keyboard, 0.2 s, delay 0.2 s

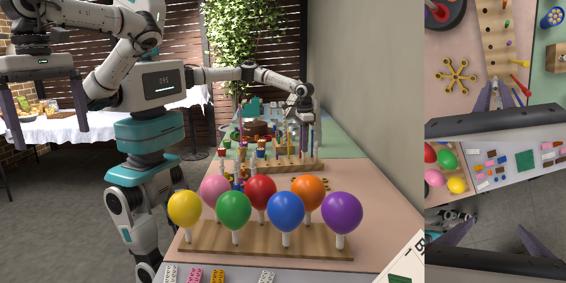R -352 140 610, 0 100 0, -56 0 -83, 128. L 379 442 1263, -1 100 1, 3 -1 100, 23. Base. Camera 550, -2 29 96, 100 8 0

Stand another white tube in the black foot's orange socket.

L> r3 x23
